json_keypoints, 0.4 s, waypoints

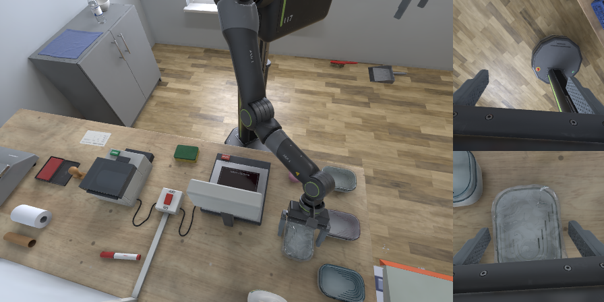R 660 -358 35, 35 -39 -85, -73 -68 1, 110. L 311 320 389, 0 0 -100, 0 -100 0, 110. Camera 663 -584 771, -47 23 -85, 52 85 -6
{"right": {"points": [617.7, -312.2, 137.0, 707.5, -314.0, 34.3, 612.7, -402.8, 35.2]}, "left": {"points": [311.2, 319.9, 508.8, 310.9, 254.9, 388.8, 311.2, 384.9, 388.7]}}

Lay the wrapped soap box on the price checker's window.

{"right": {"points": [623.1, -318.1, 121.6, 713.1, -319.7, 19.1, 618.4, -408.6, 19.7]}, "left": {"points": [310.9, 320.1, 508.8, 310.6, 255.1, 388.8, 310.9, 385.1, 388.7]}}
